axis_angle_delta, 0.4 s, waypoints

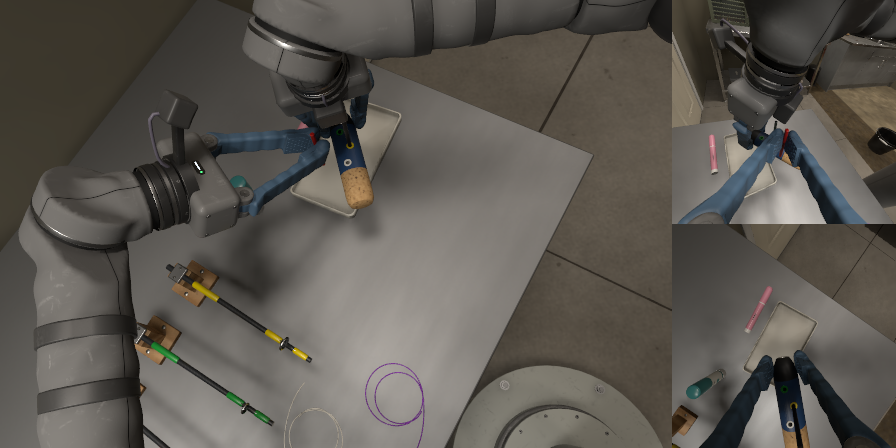R 672 -49 989, 17 -17 -97, -53 -85 6, 30. L 624 24 1074, -16 -86 -48, -98 18 2, 3. Camera 352 144 1579, 34 -14 -93, -69 -71 -15

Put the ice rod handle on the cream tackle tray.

right position: 0.2 0.0 0.1; rotation: -0.23 -0.78 -0.59 0.3; gripper: 0.0
left position: -0.2 -0.1 0.1; rotation: -0.97 0.16 0.20 0.1; gripper: 0.0
